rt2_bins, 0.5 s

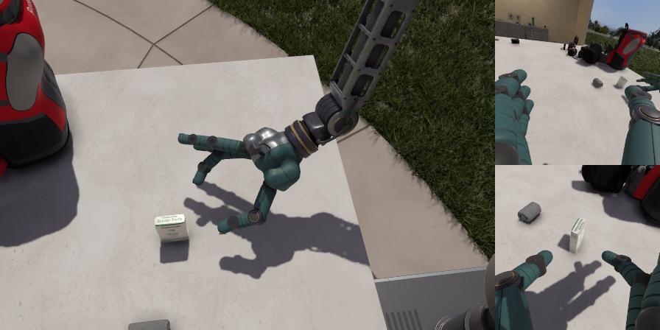R 837 -289 112, 82 26 -51, 36 -93 11, 107, tips 0 -69 232, 37 164 206, 0 66 234, -37 164 206. L 627 431 320, 88 -44 -17, -41 -89 20, 202, tips 0 120 232, 37 -117 234, 0 -117 234, -37 -117 234. Camera 827 205 1065, -7 -52 -85, -99 12 1

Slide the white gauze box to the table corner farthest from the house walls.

0 158 139 107 128 128 122 164 128 143 128 128 128 128 128 113 128 128 128 128 129 127 128 128 128 128 0 128 128 128 128 128 128 128 128 128 128 128 128
